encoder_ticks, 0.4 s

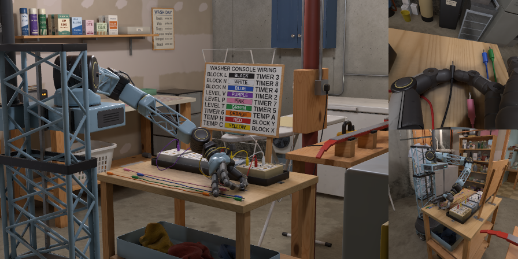R joints -30 96 -58 111 -131 -18 -31, 507 -406 14, -22 -79 -57, -97 16 15, 4, tips 0 -16 158, 30 111 168, 0 11 161, -30 119 162. Torso joints 678. Base. Camera -1437 -1426 607, 83 53 -16, 53 -85 -1
1708,3140,1388,3308,555,1848,1694,4,0,-16,158,30,111,168,0,11,161,-30,119,162,678,0,0,2048

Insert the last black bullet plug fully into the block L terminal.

1699,3099,1367,3343,548,1849,1667,0,0,3,146,30,98,176,0,-19,140,-30,106,170,678,0,0,2048
